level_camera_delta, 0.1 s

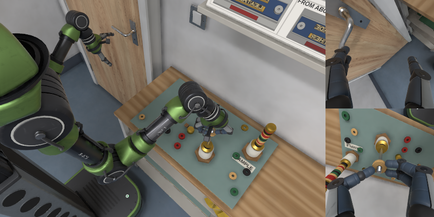R 170 750 393, 12 99 9, -94 8 33, 20, tips 0 -18 129, 12 19 131, -12 18 131. L -282 778 883, 37 76 54, -3 59 -81, 126, tips 0 75 145, 12 -74 147, -12 -74 147. Base. Camera 1775, -2 83 56, 100 2 0

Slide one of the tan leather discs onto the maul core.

R500516501513498502485t500511494i500492496m500492496 L500500500 B500500500
